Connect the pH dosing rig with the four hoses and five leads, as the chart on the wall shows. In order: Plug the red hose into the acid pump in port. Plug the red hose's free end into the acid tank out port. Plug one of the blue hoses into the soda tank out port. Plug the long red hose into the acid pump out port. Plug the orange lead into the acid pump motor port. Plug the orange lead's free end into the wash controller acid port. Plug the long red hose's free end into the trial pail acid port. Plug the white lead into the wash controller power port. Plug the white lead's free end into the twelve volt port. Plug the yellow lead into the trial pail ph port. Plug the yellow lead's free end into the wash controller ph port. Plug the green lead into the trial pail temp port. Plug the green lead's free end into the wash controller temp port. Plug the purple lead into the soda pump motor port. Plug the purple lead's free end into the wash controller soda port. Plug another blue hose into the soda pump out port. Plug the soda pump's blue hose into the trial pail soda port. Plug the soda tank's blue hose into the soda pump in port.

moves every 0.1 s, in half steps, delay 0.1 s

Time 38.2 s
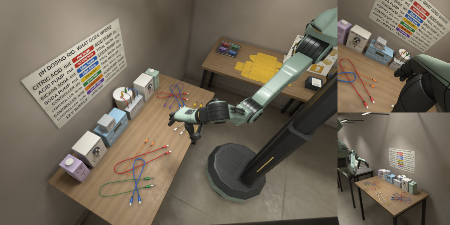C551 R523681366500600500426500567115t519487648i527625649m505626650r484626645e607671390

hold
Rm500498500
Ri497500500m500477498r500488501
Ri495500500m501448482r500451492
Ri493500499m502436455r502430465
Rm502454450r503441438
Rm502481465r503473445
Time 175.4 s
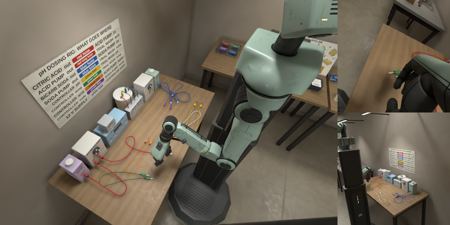C551 R504752364519597513434523429012t522534629i523578630m508552589r487548580e584717349

R499466502
R490474505501494503500
R476494508500488506500
R456520516500478511500
R438540524501470513500
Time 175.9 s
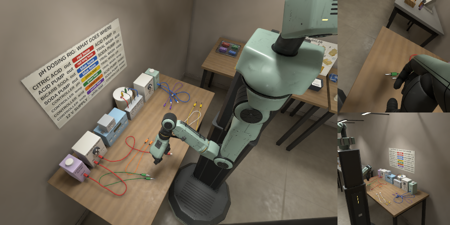C551 R501747364516598514436521426012t522534629i523578630m508552589r487548580e580717351

R424550531498464512500
R418550538495462509500
R421540539495466502500
R431528536495470496500
R438522535496472492500
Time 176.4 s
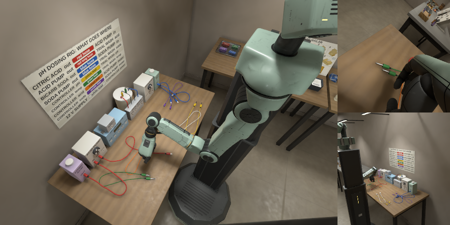C551 R480760373504599514462515409012t522534629i523578630m508552589r487548580e561715360

R445518533497474490500
R453514529498476489500
R458512527500476487500
R460510526500476487500
R462508527500476487500
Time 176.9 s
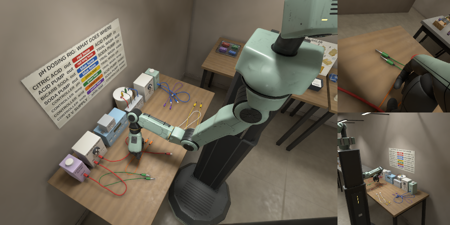C551 R465765383512598513491515401012t522534629i523578630m508552589r487548580e532704372

R469506525502470488500
R481506523502460488500
R488506521502454488500
R492504521504452489500
R500504517506452489500
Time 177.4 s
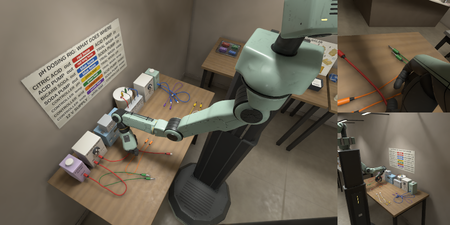C551 R459767390518596520528515405012t522534629i523578630m508552589r487548580e512689376

R504506512505460491500
R504514506503478497500
R504516501503492499500
hold
hold
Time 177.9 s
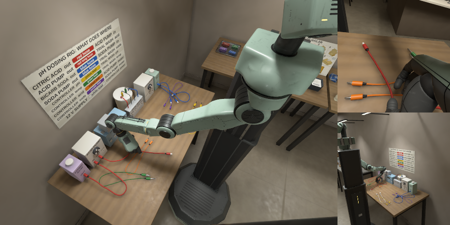C551 R459770392517594528552516416012t522534629i523578630m508552589r487548580e507685375

R500486500
R497474503499500502500
R483476511500502506500
R469482520500504511500
R457486531498504516500
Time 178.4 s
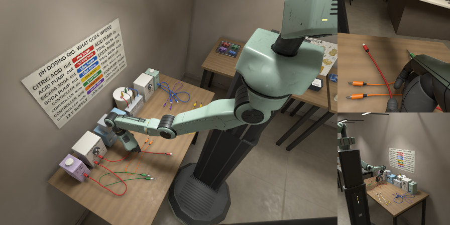C551 R456765394514595528550518415012t522534629i523578630m508552589r487548580e507685376

R457490535497504520500
R479488528497504520500
R507486515495502519500
R521486508496500518500
R521490501494500515500
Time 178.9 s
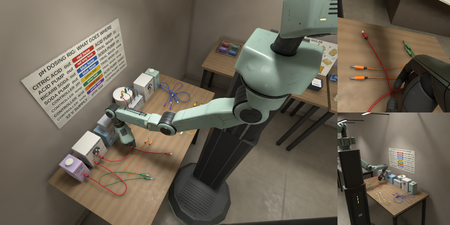C551 R450762400500597524544522413012t522534629i523578630m508552589r487548580e511687379

R514494497494502511500
R506498496496502505500
R500500500499500502500
hold
hold
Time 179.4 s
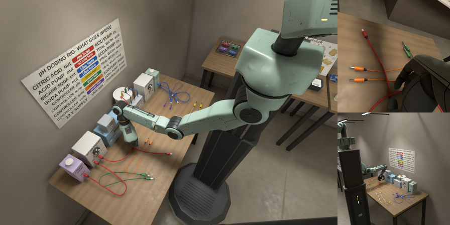C551 R452761400491597521542523412012t522534629i523578630m508552589r487548580e518694379

hold
hold
B502500504
B509500514
R501500498 B519500528
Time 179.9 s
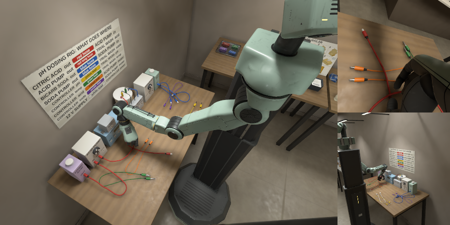C551 R452761399491597521542522412012t522534629i523578630m508552589r487548580e517694376

R498500493 B528501540
B534501549
B537502553
R501500498 B536502552
B531501545
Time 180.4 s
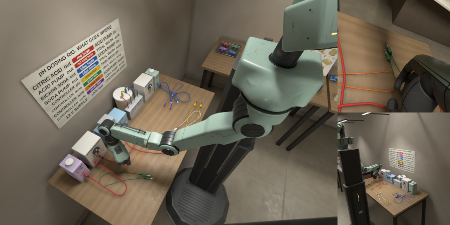C551 R441761364488597519555523420012t522534629i523578630m508552589r487548580e510694353

B524501535
B516501524
B507500510
R502500507
hold
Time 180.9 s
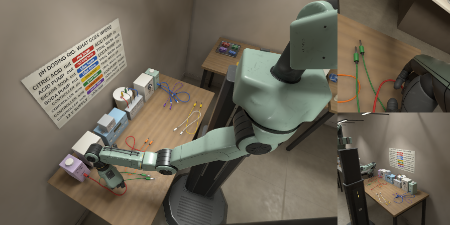C551 R437761336486597518564523427012t522534629i523578630m508552589r487548580e506694334

hold
hold
hold
hold
hold
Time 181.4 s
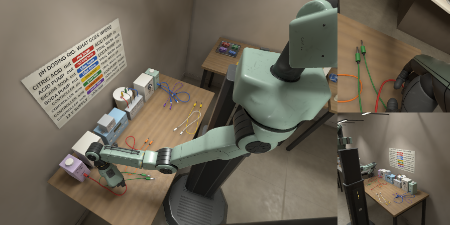C551 R437761337486597518564523427012t522534629i523578630m508552589r487548580e507694334

hold
R499488502
R499480504
R494492521503500499500
R491508546503502497500
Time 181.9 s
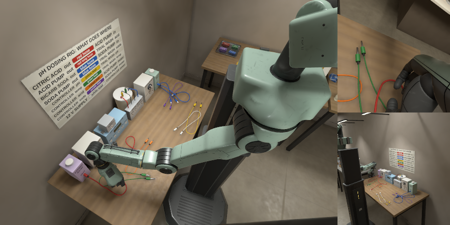C551 R437759338486597518564523427012t522534629i523578630m508552589r487548580e507694335

R496516573503502493500
R506516594504498489500
R521510604505494487500
R537500606504492482500
R549496604503492480500
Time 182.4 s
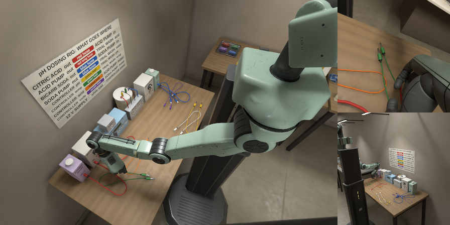C551 R440762362495598521568519429012t522534629i523578630m508552589r487548580e498684347

R558498601505490481500
R568510594504488482500
R572520582506486483500
R570526564506486483500
R563528549505490487500
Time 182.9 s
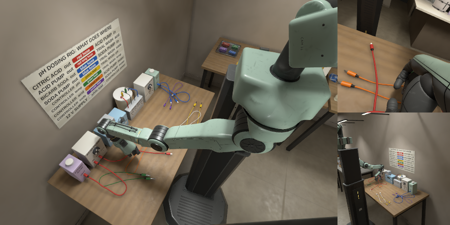C551 R457765388509597525578509437012t522534629i523578630m508552589r487548580e500682357

R542524531505494493500
R522520515504496495500
R509510505
hold
hold
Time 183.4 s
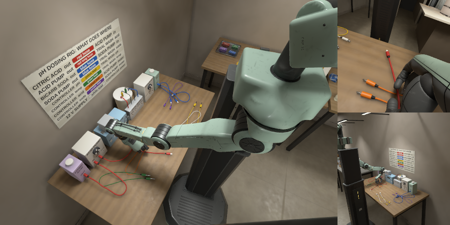C551 R465769394513595527581506441012t522534629i523578630m508552589r487548580e502683359

R501490498
R496478494500502500500
R482478480499508502500
R465484463499514504500
R445486441498520506500
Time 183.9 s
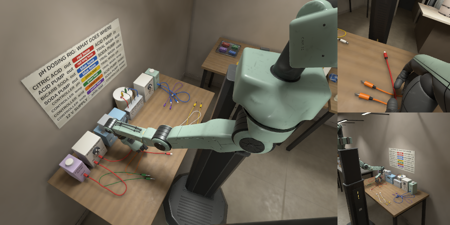C551 R464766392513595527579506439012t522534629i523578630m508552589r487548580e502684358

R431486423495526509500
R428486411495530509500
R436486408497530509500
R454490410497522509500
R474494416497516507500
